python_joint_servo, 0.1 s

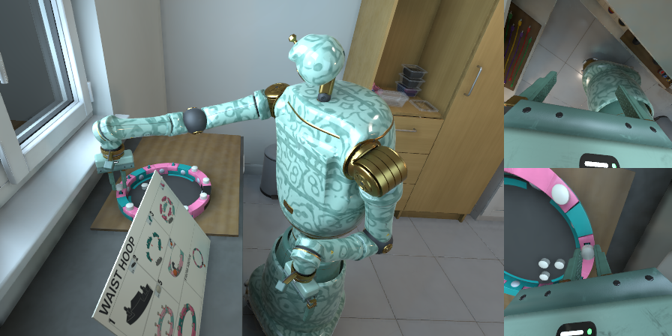R joints 81 21 -48 46 95 -123 -33, 664 -287 861, 0 1 -100, 100 -1 0, 23. L joints -16 -1 0 136 51 -138 52, 254 237 690, 0 0 -100, 0 -100 0, 110. Torso joints 249. Base. Camera 697 665 1533, -42 -73 -54, -89 45 8
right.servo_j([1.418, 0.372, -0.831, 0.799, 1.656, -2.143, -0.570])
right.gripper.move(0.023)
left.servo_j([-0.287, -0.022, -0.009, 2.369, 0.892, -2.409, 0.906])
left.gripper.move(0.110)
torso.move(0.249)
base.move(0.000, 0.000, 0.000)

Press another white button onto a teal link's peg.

right.servo_j([1.414, 0.369, -0.832, 0.788, 1.643, -2.126, -0.584])
right.gripper.move(0.000)
